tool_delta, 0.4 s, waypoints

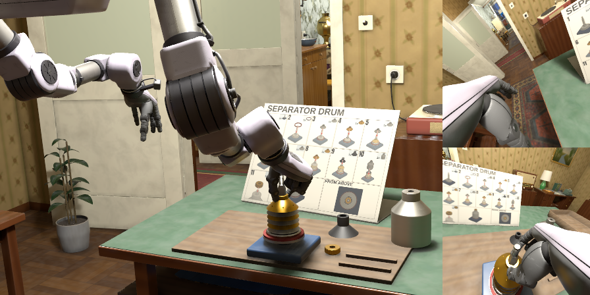R 112 431 1371, -18 92 34, 90 2 43, 11, tips 14 28 124, 22 62 125, 5 45 63, -12 43 55, -28 41 51. L -223 352 1776, 0 100 0, -21 0 -98, 96, tips 15 12 123, 26 -105 124, 5 -106 125, -16 -106 122, -40 -102 103. Base. Camera 575, -1 22 97, 100 6 0

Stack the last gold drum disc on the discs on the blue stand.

R499500497500500500502t500498500i500502500m500500500r500500500l500500500 L500500500
